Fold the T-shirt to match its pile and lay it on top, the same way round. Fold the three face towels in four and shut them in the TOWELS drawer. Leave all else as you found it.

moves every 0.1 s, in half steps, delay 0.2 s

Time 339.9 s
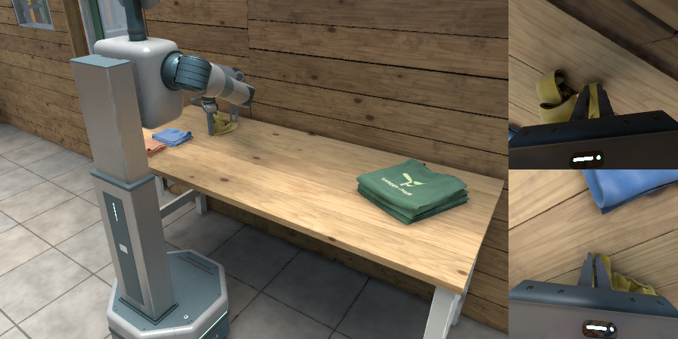C528 R439708752500600500464500593006e483632680 L467707792487599500599513500017e406612750

hold
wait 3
L497498497
L497500497
L497502497
L499504496
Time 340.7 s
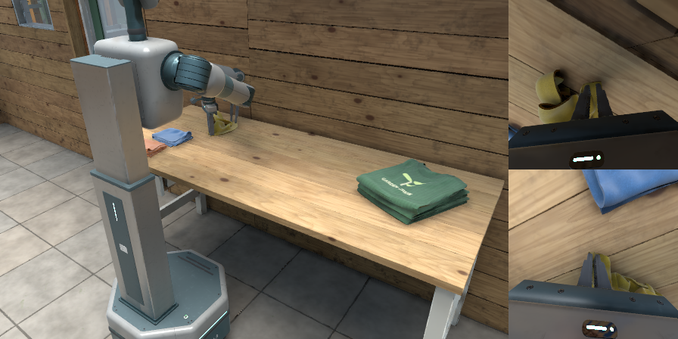C528 R439708752500600500464500593006e483632680 L467707792487599500599513500014e405612750

L499504496
L499504496
L497504497500500500504
L494504496
L492502496499500498505
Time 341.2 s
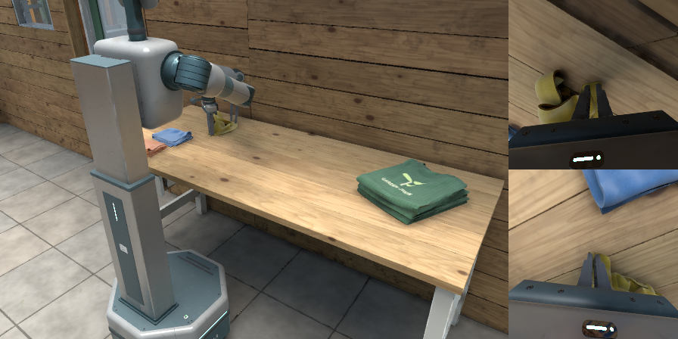C528 R439708752500600500464500593006e483632680 L467708792487599500599513500015e406613750

L490502497501500497500
L490502497501500496505
L489502498501500496500
L489502498501500496505
L490502495
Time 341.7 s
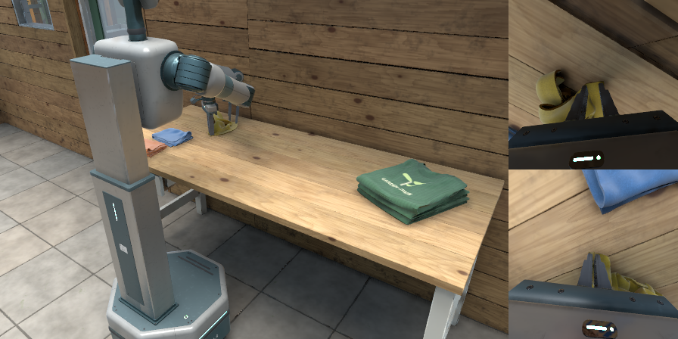C528 R439708752500600500464500593006e483632680 L466708792489599500599511500027e402612753

L490502497499500498504
L490500497499500498500
L490502497499500498504
L490502495499500498500
L490502497
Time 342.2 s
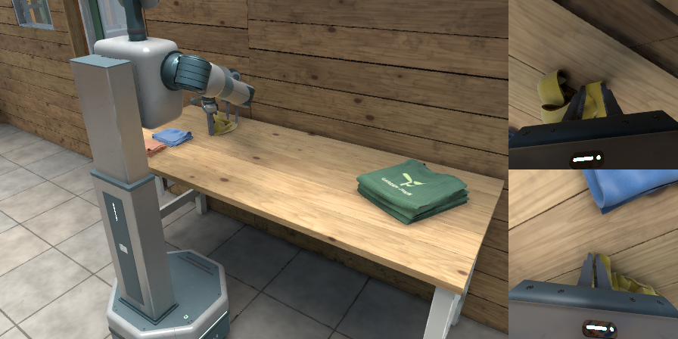C528 R439708752500600500464500593006e483632680 L464708792492600500600508500040e397612755

hold
L495502498500500500500
hold
hold
hold
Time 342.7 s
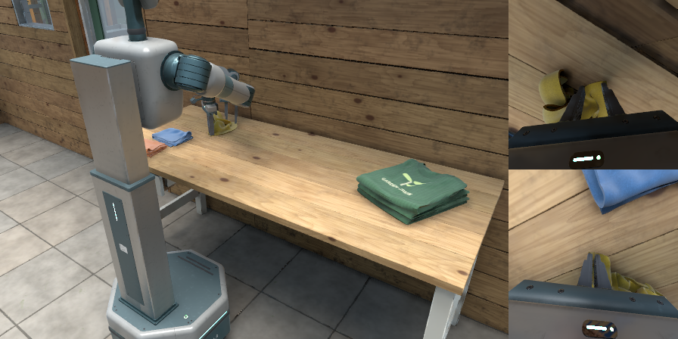C528 R439708752500600500464500593006e483632680 L463708792493600500600507500040e395612756

L497502497500500500500
L497502497500500494500
L497504497501500489500
L497504497501500489500
L497504497
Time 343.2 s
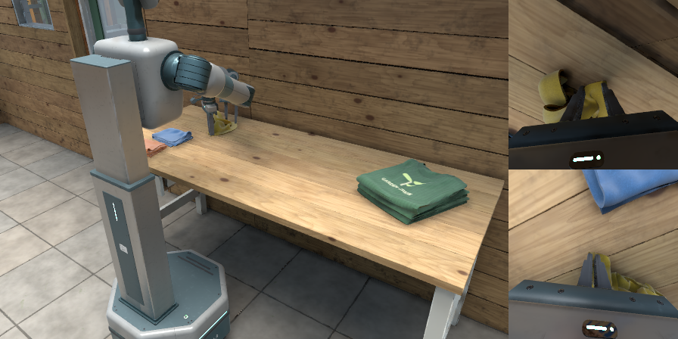C528 R439708752500600500464500593006e483632680 L463708792496600500600504500040e393612757

L497504497
L497506497
hold
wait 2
L497506497500500500494
L495506498
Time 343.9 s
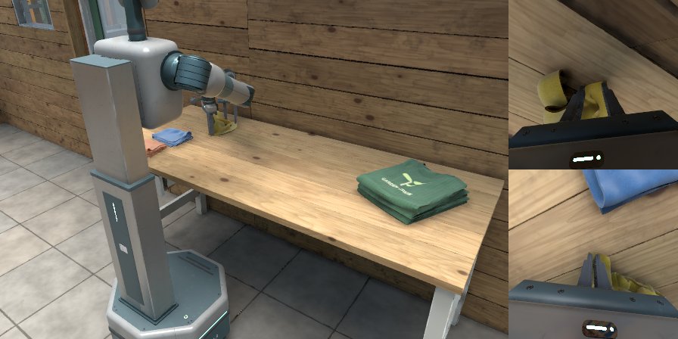C528 R439708752500600500464500593006e483632680 L463708792500600500600500500040e390612759

L493506498500500500493
L492506496
L492506496501500502496
L490506497
L490506497499502503494
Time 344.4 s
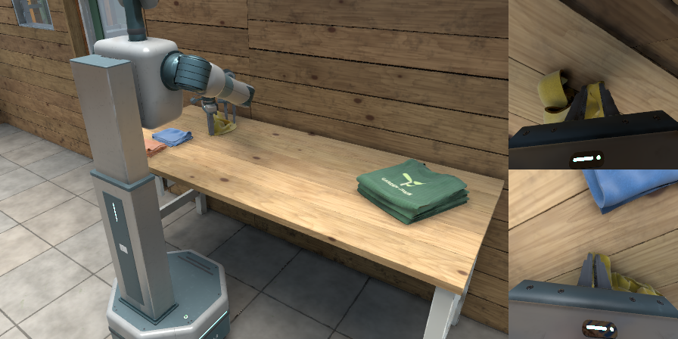C528 R439708752500600500464500593006e483632680 L463708792500600500600500500025e389612759

L489504498
L490506497501500502495
L489506498501500502500
L490506497501500502495
L489506498
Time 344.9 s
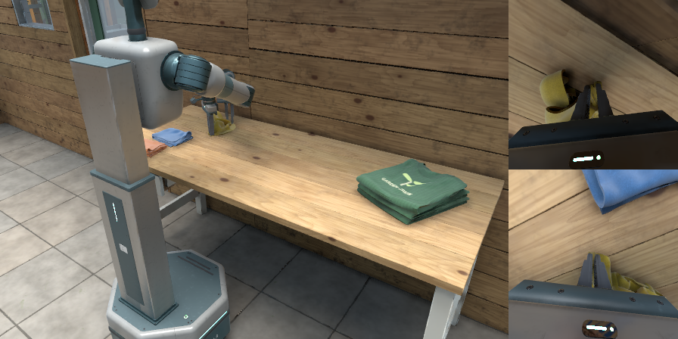C528 R439708752500600500464500593006e483632680 L462708792500600500600500500015e388612759

L490506497500500500496
L489506498
hold
L490506497
L490506497
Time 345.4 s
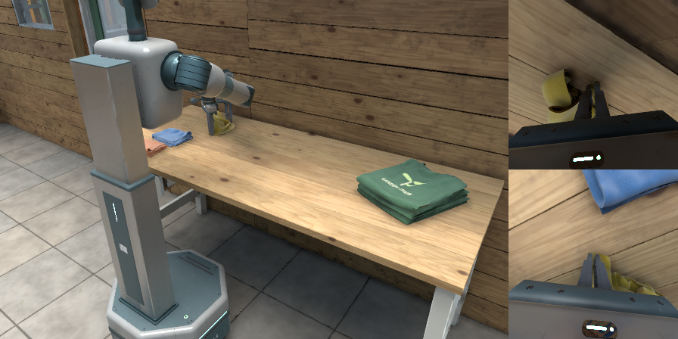C528 R439708752500600500464500593006e483632680 L461708792500600500600500500007e387612760

hold
hold
hold
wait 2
R506470494500488500500 L496472495501498502500
R511440488500476500500 L497440492
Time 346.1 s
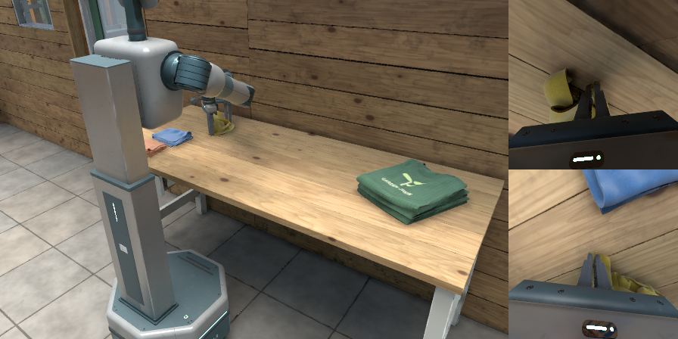C528 R439708752500600500464500593006e483632680 L460708792500600500600500500007e386612760

R516422484500466500500 L501422491501494502500
R519422481500460500500 L504420488501494502500
R522434478500456500500 L506432487501492502500
R529442475500454500500 L506442487500490500500
R535446473500452500500 L506444487500490500500
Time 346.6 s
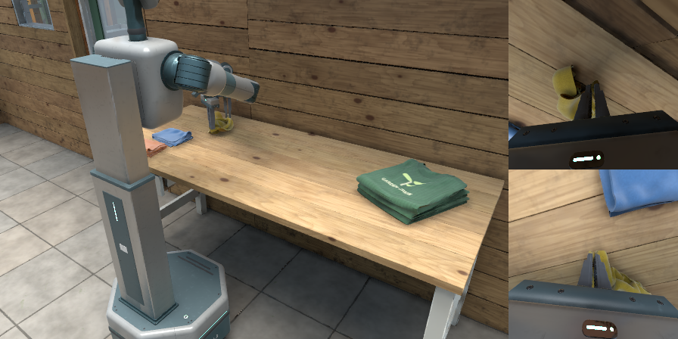C528 R442696750500600500445500584005e490626679 L460697790499600501600501503007e383605763

R544444468500450500500e556460485 L505444483500490500500e505468507
R549440464498450501500 L506440481498490501500
R555438458498450501500 L509436478498490501500
R559436456498450501500 L510434475498490501500
R562434453500450500500 L510432475500490500500
